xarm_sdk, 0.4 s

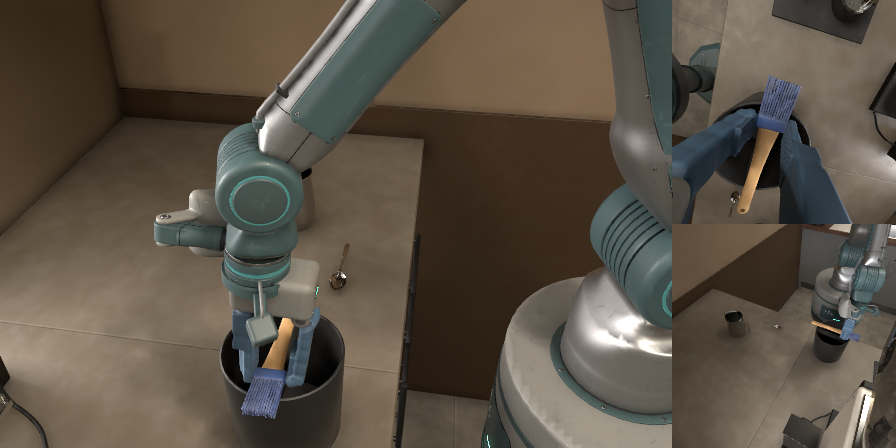R 457 109 164, 9 0 -100, 100 4 9, 35. Camera 293 545 684, 14 -80 -58, -99 -17 0
arm.set_servo_cartesian([457.2, 108.6, 163.7, 174.8, 0.1, 92.2])
arm.set_gripper_position(331)

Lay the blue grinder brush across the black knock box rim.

arm.set_servo_cartesian([457.1, 107.8, 154.2, 174.9, 0.2, 92.4])
arm.set_gripper_position(220)
